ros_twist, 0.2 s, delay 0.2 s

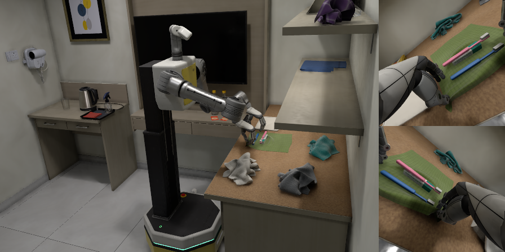R 461 53 33, 1 0 -100, 100 0 1, 0, tips 18 47 132, 26 61 135, 6 59 134, -11 56 131. L 461 274 33, 1 0 -100, -100 0 -1, 46, tips 13 -20 134, 25 -82 136, 7 -82 135, -12 -83 131. Base. Camera 884 -1787 887, -37 85 -36, 92 38 -7

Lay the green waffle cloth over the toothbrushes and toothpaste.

right_twist: {linear: {x: 0.000, y: 0.000, z: 0.000}, angular: {x: 0.00, y: 0.00, z: 0.00}}
right_gripper: {position: 0.000}
right_thumb: {thumb_x: 0.000, thumb_y: 0.000, thumb_z: 0.000}
right_index: {index_x: 0.000, index_y: 0.000, index_z: 0.000}
right_middle: {middle_x: 0.000, middle_y: 0.000, middle_z: 0.000}
right_ring: {ring_x: 0.000, ring_y: 0.000, ring_z: 0.000}
left_twist: {linear: {x: -0.011, y: -0.001, z: 0.000}, angular: {x: 0.00, y: 0.00, z: 0.00}}
left_gripper: {position: 0.046}
left_thumb: {thumb_x: 0.000, thumb_y: 0.000, thumb_z: 0.000}
left_index: {index_x: 0.000, index_y: 0.000, index_z: 0.000}
left_middle: {middle_x: 0.000, middle_y: 0.000, middle_z: 0.000}
left_ring: {ring_x: 0.000, ring_y: 0.000, ring_z: 0.000}
cmd_vel: {linear: {x: 0.000, y: 0.000}, angular: {z: 0.00}}
